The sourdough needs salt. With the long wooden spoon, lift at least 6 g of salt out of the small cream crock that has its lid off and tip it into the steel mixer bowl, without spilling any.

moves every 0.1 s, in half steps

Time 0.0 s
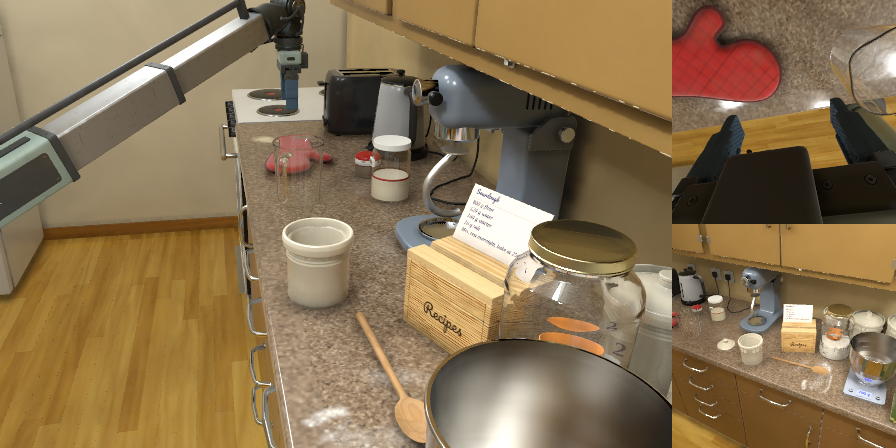C525 R473586627500600500519500402094e457537609

hold
R501500493500502500500
R505500481501506498500
R510500462500514497500
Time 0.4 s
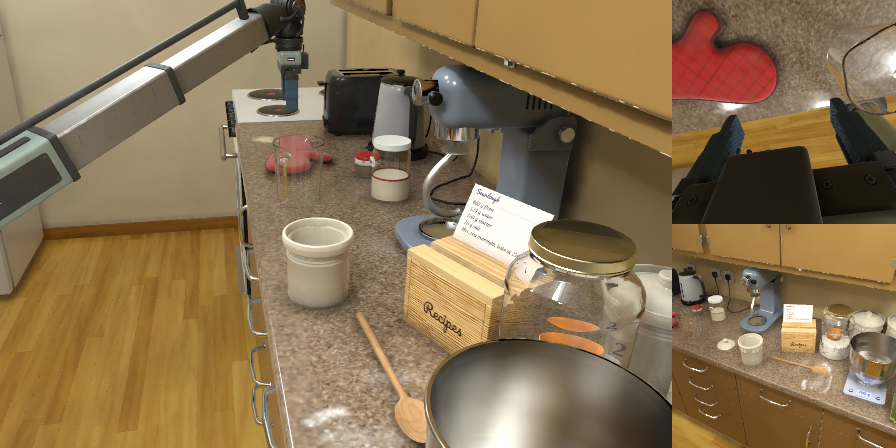C525 R473586624501600501517500401094e457537607

R515500443500520497500
R519500421501528496500
R525500405499534494500
R527500396499536494500
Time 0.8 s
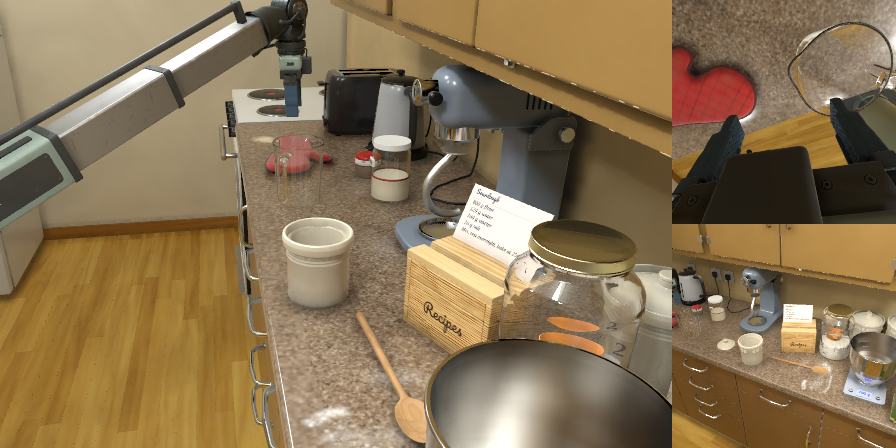C525 R477586607504600500495500400094e458537593

R529500390499536494500
R527502389499536494500
R528502387498536493500
R530502386497534495500
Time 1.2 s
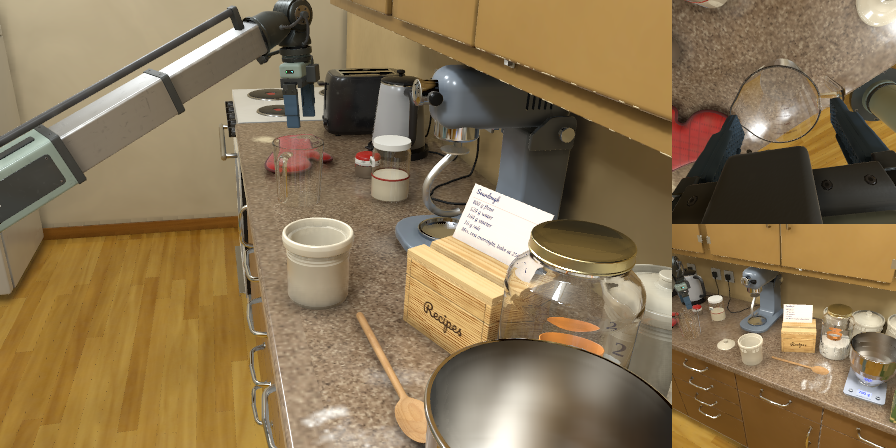C525 R483586584508600498470500405094e461538573

R529502383497534495462
R529502380497536495500
R528502382498534496500
R531504374498534496500
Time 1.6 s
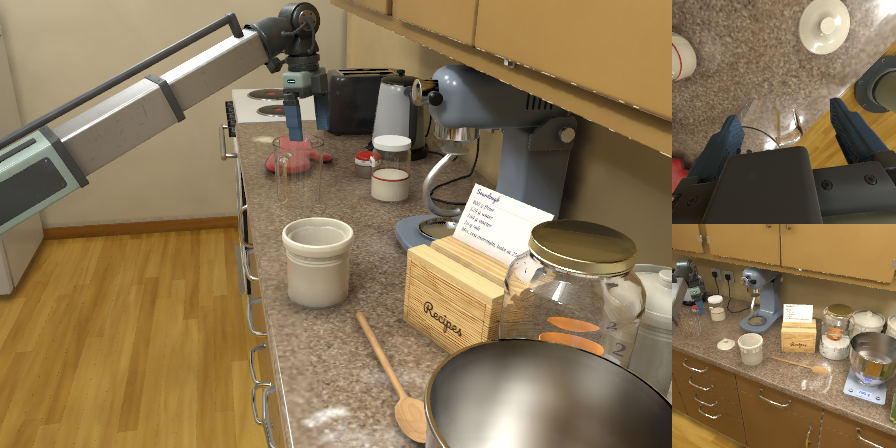C525 R488586562510599494449500414094e464539552

R530504376497534495500
R531504374495532496500
R532506372495532496500
R534506371497530498500
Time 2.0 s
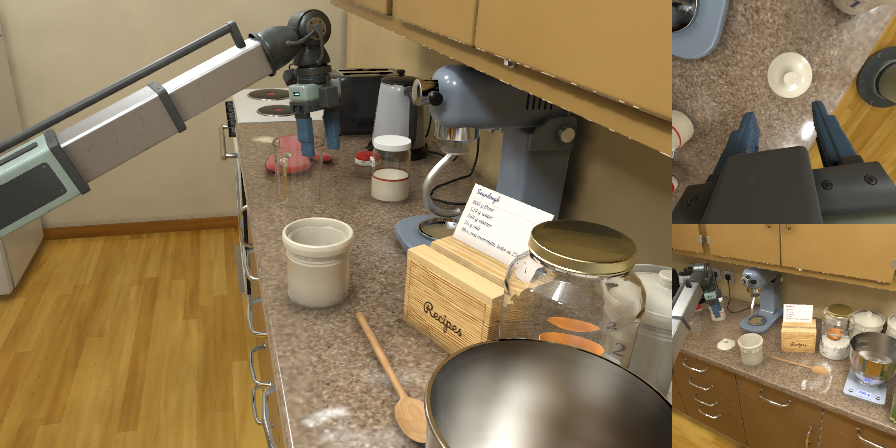C525 R495588535510599490430500428058e468540530

R530506373497528498500
R531506371497528498500
R530508373497526498500
R532508372498524499500
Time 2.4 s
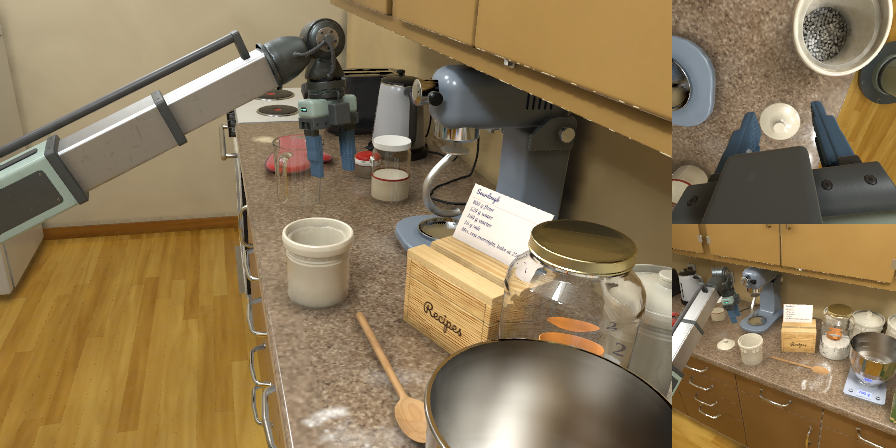C525 R501589509510599486418500443056e474542508

R532510370498524499500
R530512376497522500500
R531514374497520500500
R532518380500516500500
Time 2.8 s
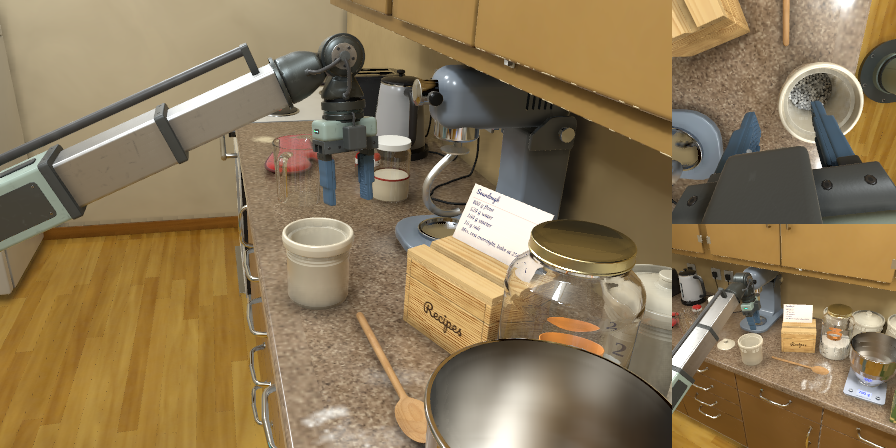C525 R508592478507598484409500459056e481544486

R529524383500514500500
R527532386498514499500
R528538387498514499500
R526544393500512500500
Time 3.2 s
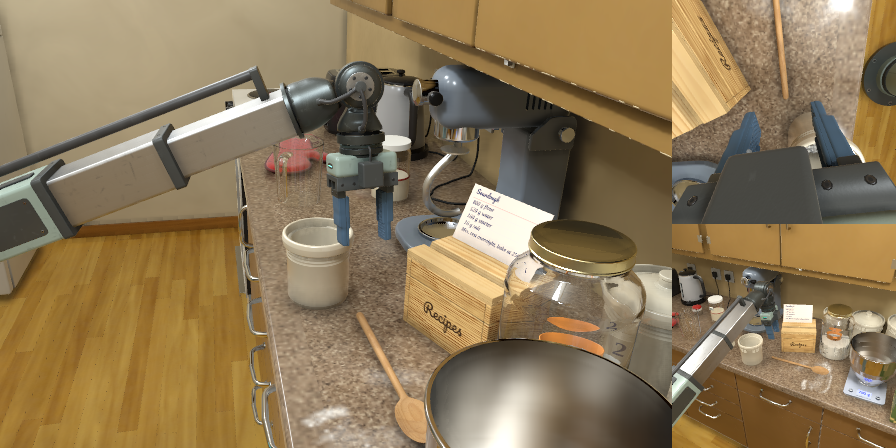C525 R513598458506598484406500467056e486550465

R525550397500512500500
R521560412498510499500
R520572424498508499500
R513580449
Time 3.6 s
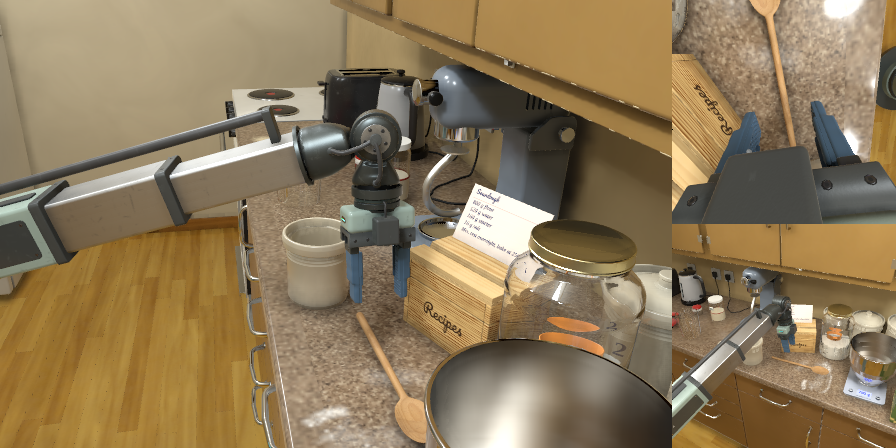C525 R518613437504598483403500475056e491561448

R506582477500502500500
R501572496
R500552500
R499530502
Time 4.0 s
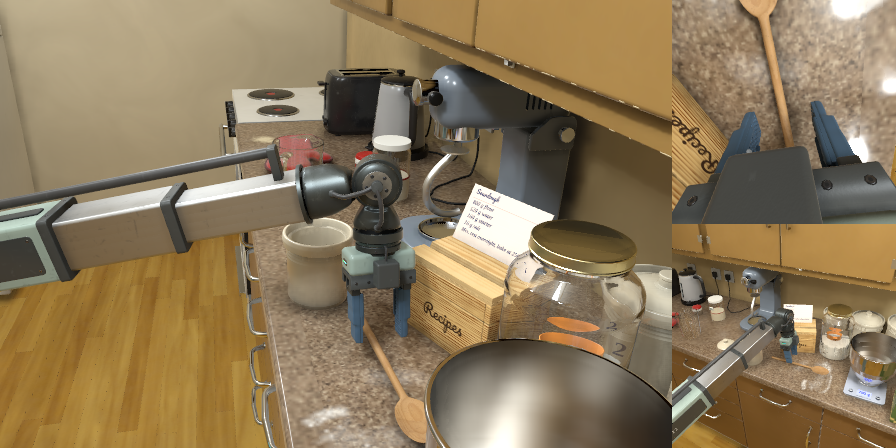C525 R518625435504599483403500475056e491574445

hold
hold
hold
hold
